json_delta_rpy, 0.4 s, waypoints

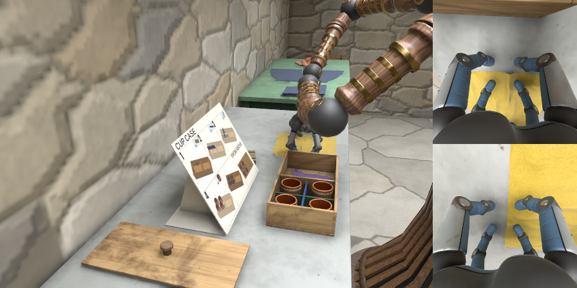R 493 -324 20, 0 -6 -100, 68 73 -4, 67, tips 0 -42 179, 44 -1 178, -1 44 178, -44 0 179. L 488 -44 20, -1 6 -100, 68 73 4, 66, tips 0 41 179, 44 0 179, 2 -45 179, -44 1 178. Base. Camera 394 1338 624, 30 -88 -38, -95 -31 -3

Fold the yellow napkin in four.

{"right": {"position": {"x": 0.1, "y": 4.6, "z": -1.8}, "rotation": {"roll": -0.4, "pitch": 0.2, "yaw": -0.9}, "grip": 0.27, "thumb": {"thumb_x": 0.0, "thumb_y": 8.3, "thumb_z": 0.0}, "index": {"index_x": -6.8, "index_y": 1.0, "index_z": 0.3}, "middle": {"middle_x": 1.0, "middle_y": -7.9, "middle_z": 0.4}, "ring": {"ring_x": 9.0, "ring_y": 0.0, "ring_z": 0.0}}, "left": {"position": {"x": 0.2, "y": -4.8, "z": -3.0}, "rotation": {"roll": 0.7, "pitch": 0.3, "yaw": -0.3}, "grip": 0.26, "thumb": {"thumb_x": 0.0, "thumb_y": -8.0, "thumb_z": 0.0}, "index": {"index_x": -9.0, "index_y": 0.0, "index_z": 0.0}, "middle": {"middle_x": -1.9, "middle_y": 8.1, "middle_z": -0.1}, "ring": {"ring_x": 6.6, "ring_y": -1.0, "ring_z": 0.8}}, "base": {"forward": 0.7, "left": 0.4, "turn_left": 0.0}}
